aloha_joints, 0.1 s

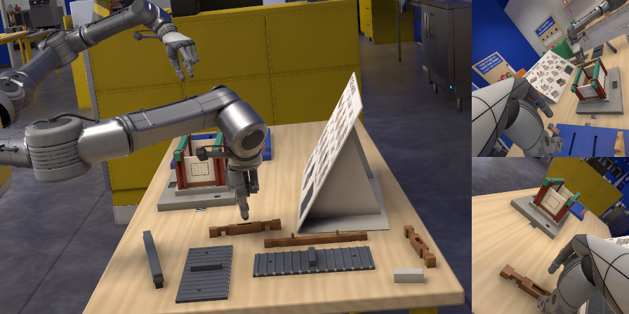R joints 78 55 -66 69 123 -75 -65, 725 -253 37, 0 1 -100, -2 100 1, 26, tips 14 21 134, 16 80 135, 7 47 80, -11 44 71. L joints 63 97 -43 97 136 -62 -38, 598 423 239, 16 -23 -96, -56 78 -28, 22, tips 14 -24 134, 17 -78 135, 7 -47 80, -11 -43 71. Torso joints 527. Base. Camera 724 -1599 536, 0 96 -27, 99 -3 -11
[1.103, 1.692, -0.743, 1.700, 2.367, -1.074, -0.655, 0.21, 0.014, -0.024, 0.134, 0.017, -0.078, 0.135, 0.007, -0.047, 0.080, -0.011, -0.043, 0.071, 1.355, 0.955, -1.153, 1.200, 2.151, -1.317, -1.138, 0.25, 0.014, 0.021, 0.134, 0.016, 0.080, 0.135, 0.007, 0.047, 0.080, -0.011, 0.044, 0.071, 0.527, 0.000, 0.000, 0.000]

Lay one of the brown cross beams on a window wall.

[1.104, 1.692, -0.743, 1.699, 2.367, -1.074, -0.655, 0.21, 0.014, -0.024, 0.134, 0.016, -0.077, 0.135, 0.006, -0.047, 0.080, -0.011, -0.043, 0.070, 1.349, 0.955, -1.153, 1.202, 2.147, -1.312, -1.140, 0.22, 0.014, 0.024, 0.134, 0.016, 0.077, 0.135, 0.007, 0.048, 0.079, -0.011, 0.044, 0.072, 0.527, 0.000, 0.000, 0.000]
